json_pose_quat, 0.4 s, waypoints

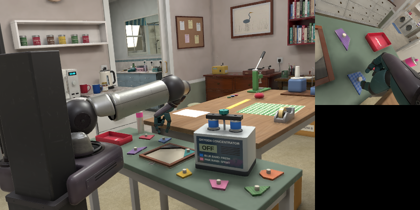R 636 -23 57, 0 0 -100, -31 95 0, 12, tips 15 27 125, 15 66 126, 7 43 74, -10 41 66, -22 39 59. Camera -578 -569 451, 89 41 -19, 41 -91 -8
{"arm": {"position": [0.636, -0.023, 0.057], "rotation": [0.002, 0.155, -0.988, 0.001], "gripper": 0.012, "thumb": [0.015, 0.027, 0.125], "index": [0.015, 0.066, 0.126], "middle": [0.007, 0.043, 0.074], "ring": [-0.010, 0.041, 0.066], "little": [-0.022, 0.039, 0.059]}}

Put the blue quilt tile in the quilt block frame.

{"arm": {"position": [0.636, -0.023, 0.025], "index": [0.015, 0.067, 0.126], "middle": [0.006, 0.043, 0.073], "little": [-0.021, 0.039, 0.060]}}
